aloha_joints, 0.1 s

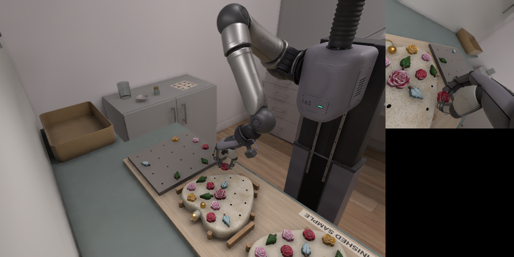R joints 128 10 37 122 91 70 -21, 409 -97 98, 0 0 -100, 42 -91 0, 19, tips 13 22 104, 20 53 106, 5 55 105, -8 36 47. Torso joints 835. Base. Camera 808 309 569, -49 -71 -51, -81 59 -5
[2.240, 0.176, 0.639, 2.122, 1.595, 1.228, -0.358, 0.24, 0.013, 0.022, 0.104, 0.020, 0.053, 0.106, 0.005, 0.055, 0.105, -0.008, 0.036, 0.047, 0.835, 0.000, 0.000, 0.000]

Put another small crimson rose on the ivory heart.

[2.255, 0.157, 0.647, 2.190, 1.484, 1.182, -0.395, 0.06, 0.014, 0.036, 0.100, 0.019, 0.046, 0.103, 0.005, 0.047, 0.103, -0.008, 0.035, 0.048, 0.835, 0.000, 0.000, 0.000]
